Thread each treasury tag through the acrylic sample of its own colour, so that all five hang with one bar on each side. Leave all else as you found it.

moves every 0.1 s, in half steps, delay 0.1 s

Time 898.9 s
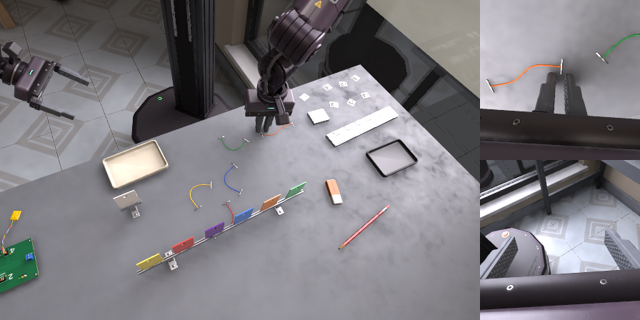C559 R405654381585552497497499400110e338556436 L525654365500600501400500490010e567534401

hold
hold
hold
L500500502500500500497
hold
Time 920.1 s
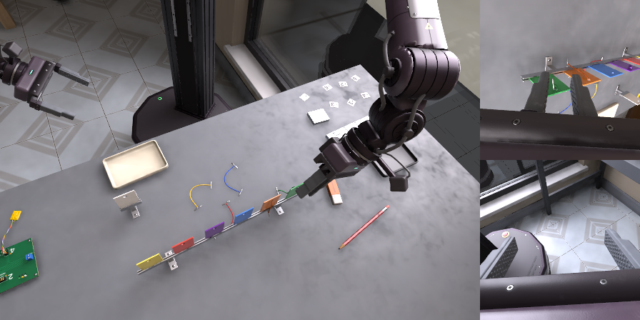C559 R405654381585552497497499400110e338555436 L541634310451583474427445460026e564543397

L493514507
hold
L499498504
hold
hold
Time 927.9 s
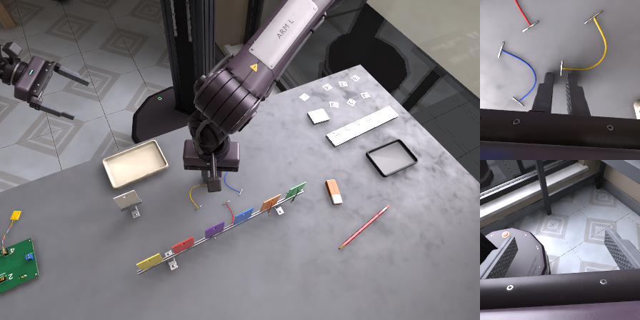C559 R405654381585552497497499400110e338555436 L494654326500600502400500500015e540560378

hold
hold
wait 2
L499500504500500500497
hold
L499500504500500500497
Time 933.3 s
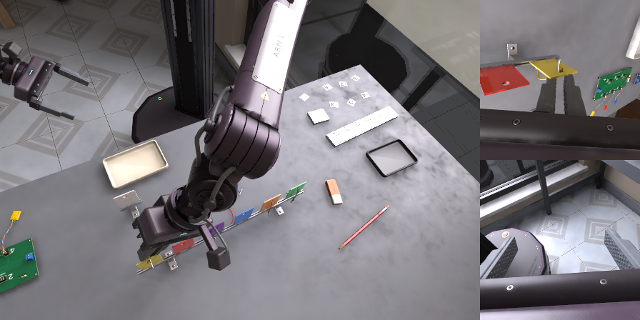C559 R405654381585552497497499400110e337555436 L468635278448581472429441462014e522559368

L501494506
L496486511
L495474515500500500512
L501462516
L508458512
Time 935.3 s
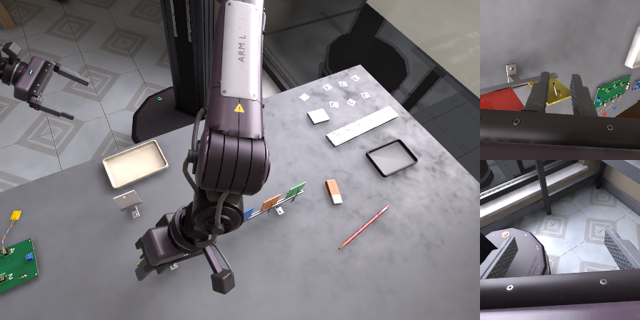C559 R405654381585552497497499400110e337555436 L470637271448581472429441462026e503553362

hold
hold
hold
L500496510500500500474
hold
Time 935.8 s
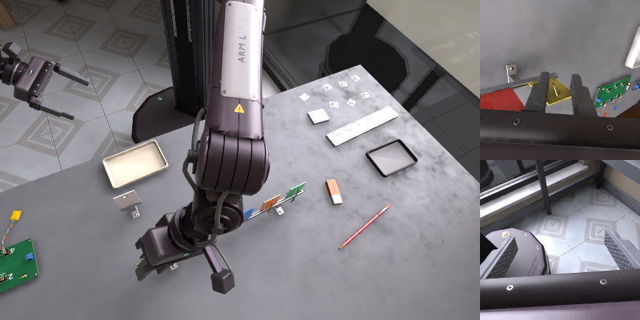C559 R405654381585552497497499400110e337555436 L470637271448581472429441462026e503553362

hold
hold
hold
hold
hold
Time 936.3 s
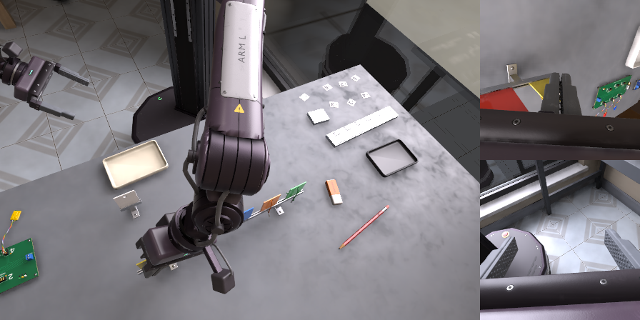C559 R405654381585552497497499400110e337555436 L470637271448581472429441462001e503553362

hold
hold
hold
L510496502493500497500e539510507
L523496494485500493500e570518515
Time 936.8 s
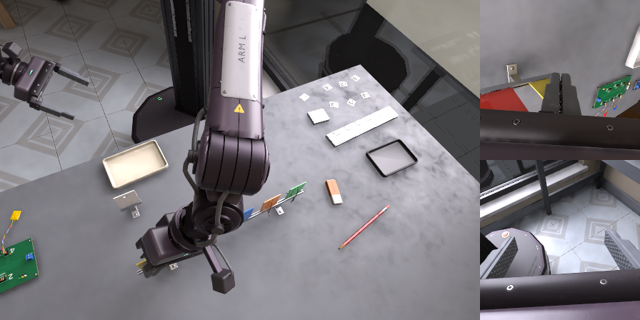C559 R405654381585552497497499400110e337555436 L470637271448581472429441462001e503553362

L539494499487500493500e562514516
L541496508491500496500e544510514
L539498509493500497500
L533500508
L517498507498500500500
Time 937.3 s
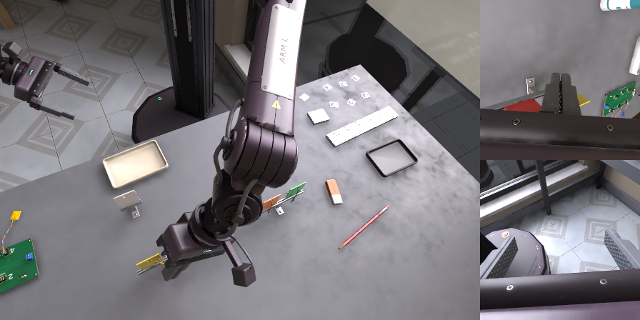C559 R405654381585552497497499400110e338555436 L479637270452580464426442468001e521556366

hold
R500498502
hold
hold
hold
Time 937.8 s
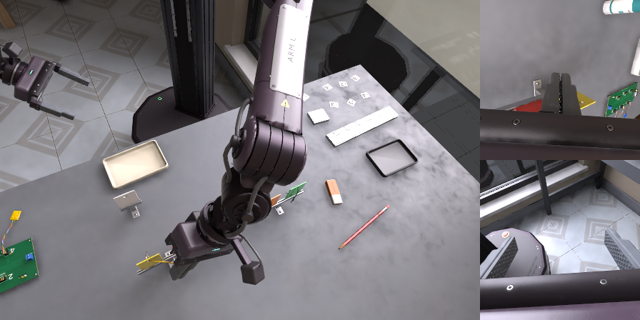C559 R405654381585552497497499400110e338555436 L481637270453580464425441468001e523556367

L499498508
hold
L500496508
hold
L499496504
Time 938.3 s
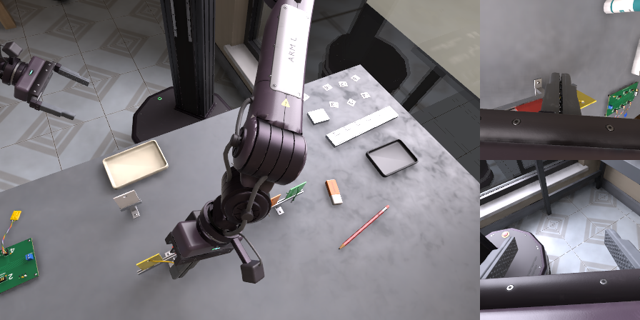C559 R405654381585552497497499400110e338555436 L481638271452580464425441468001e524557367

hold
L499496506500500500519
L499496506
hold
hold
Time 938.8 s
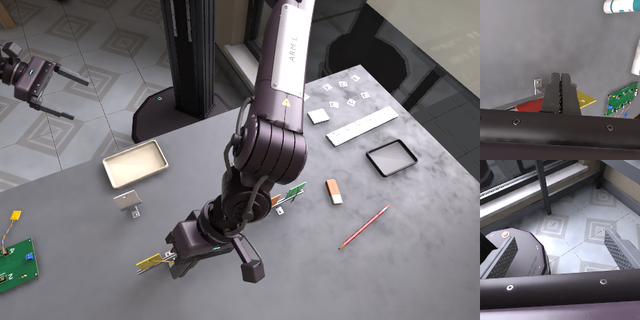C559 R405654381585552497497499400110e338555436 L481637271452580464426441468001e523557367

L499498506
hold
hold
hold
hold
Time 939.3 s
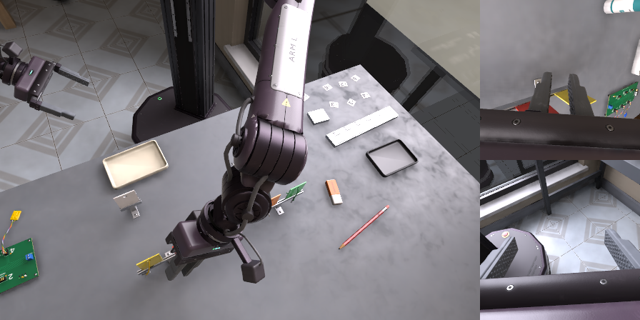C559 R405654381585552497497499400110e338555436 L481637271452580464426441468020e523557367

L499476506
L499452506498500498500
L495432513495498493500
L491426527492496486494
L488446544488494475500
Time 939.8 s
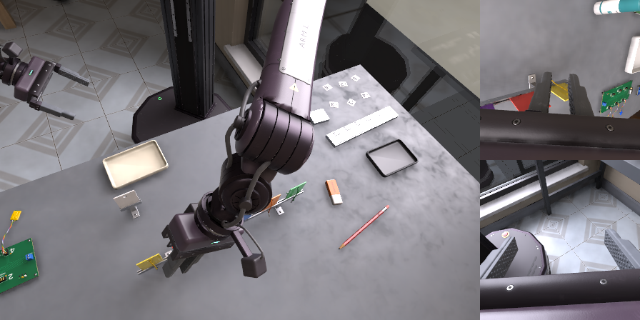C559 R405654381585552497497499400110e338555436 L481629272455581462424443469020e530554369

L487474559484492466500e545506531
L495490568479490461500e539510532
L508496575477488459500
L518500579477488457500
L519502581477490457500
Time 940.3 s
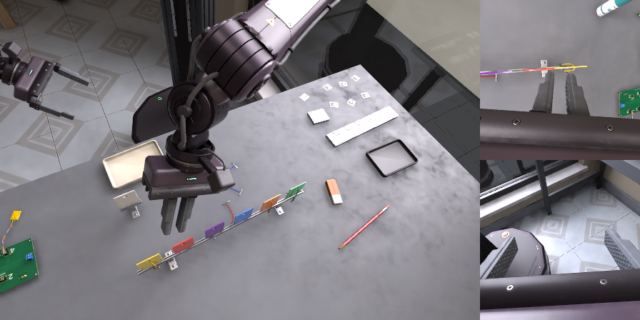C559 R405654381585552497497499400110e338555436 L480621287485582445412464469014e545553378

L521502581477490457500
L522502579477488457500
L520520567479490459500
L519546550482490466500
L516572523490494478500
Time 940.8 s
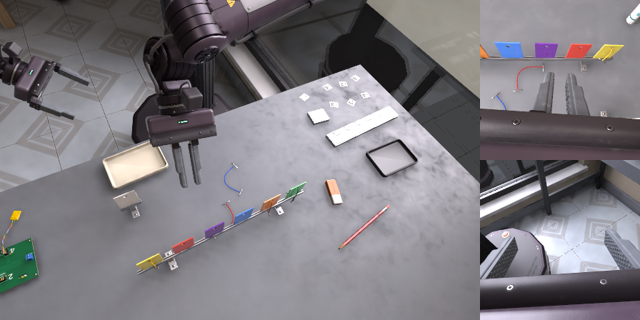C559 R405654381585552497497499400110e338555436 L487623308522567429407493465014e547556381

L515586495
L517574477
L516554470
L514540468
L517530464
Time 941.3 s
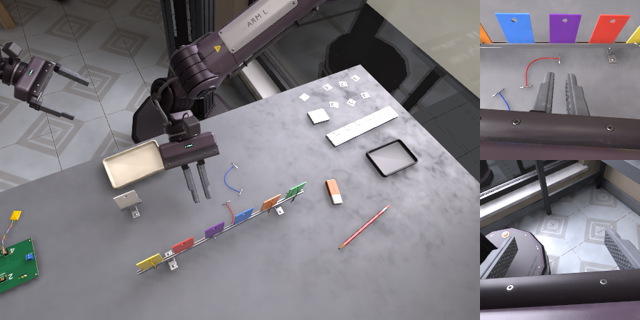C559 R405654381585552497497499400110e338555436 L491643307530562427407501462014e540556376

L517524464
L514522470
L508512481
hold
hold
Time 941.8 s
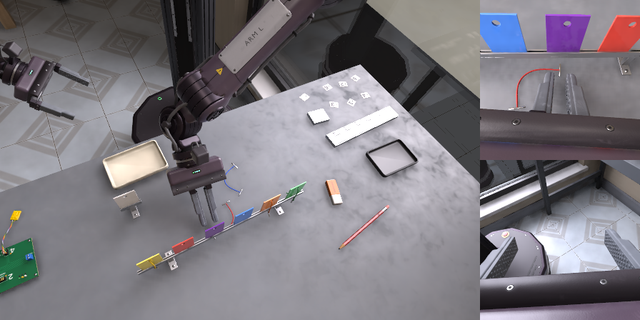C559 R405654381585552497497499400110e338555436 L495650298530562427407500462014e536557374

hold
hold
L503502494
L507504485
L509504483e485500491
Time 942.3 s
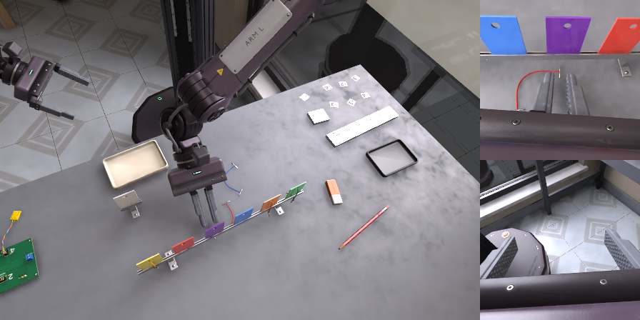C559 R405654381585552497497499400110e338555436 L495650297530562427407500462014e536557374

L507504485
L504506491
L502508498
hold
hold
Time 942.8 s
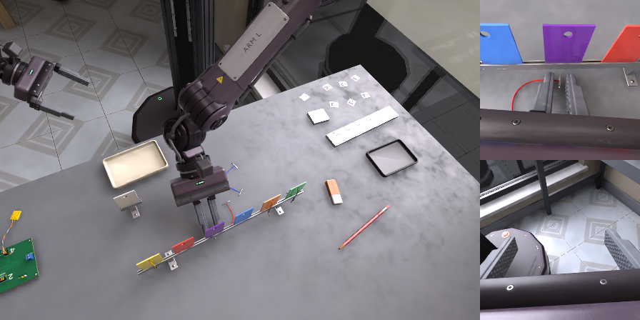C559 R405654381585552497497499400110e338555436 L497652293530562427407500462014e534557373

hold
L500500502500500500486
hold
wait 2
L502500502
hold
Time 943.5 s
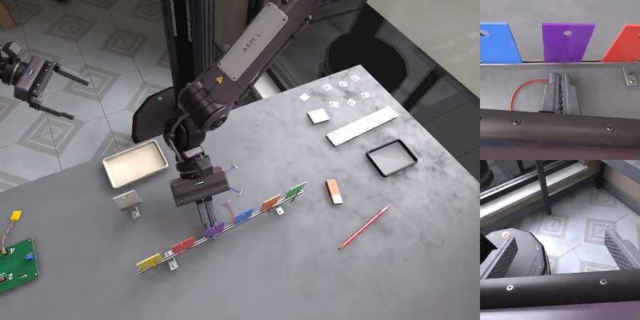C559 R405654381585552497497499400110e338555436 L497652293530562427407500462001e534557373

hold
hold
L493496517
L482492531502502500500
L469490537507510503500
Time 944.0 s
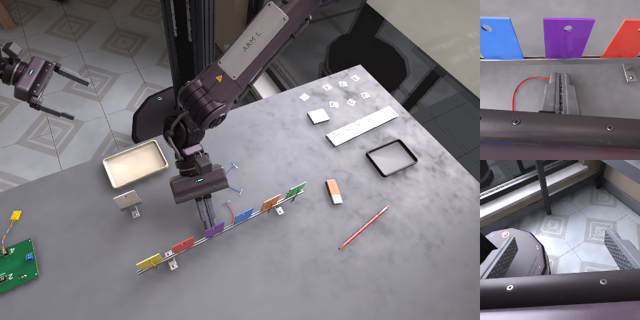C559 R405654381585552497497499400110e338555436 L495652296529562427407500463001e534557373

L458492537513516505500
L451494536515522505500
L451498532517522505500
L463504524514518503500
L475506516510512502500
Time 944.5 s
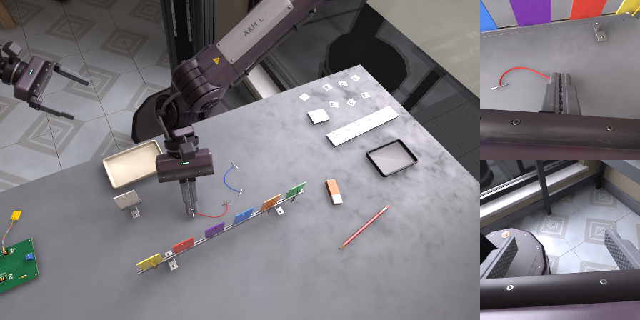C559 R405654381585552497497499400110e338555436 L484651304515572432402500479001e538555374

L488504510
hold
L499500504
hold
L500500502500500500513
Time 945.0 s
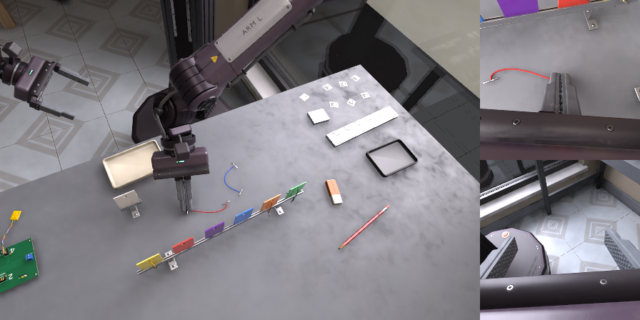C559 R405654381585552497497499400110e338555436 L482652306512574434402500482001e537555374

hold
hold
hold
hold
hold
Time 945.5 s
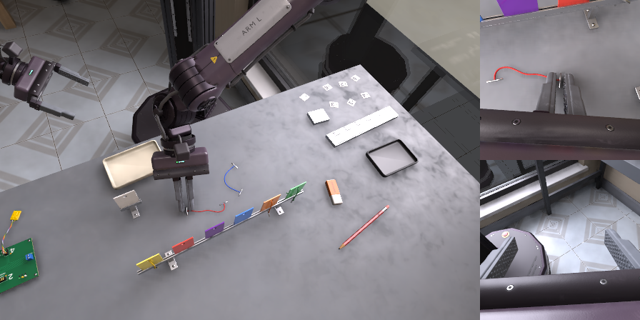C559 R405654381585552497497499400110e338555436 L482652306512574434402500483014e537555374

L500494502
L499486504508500501500
L499478506516500503500
L500482508524500504500
L500490508529500506500
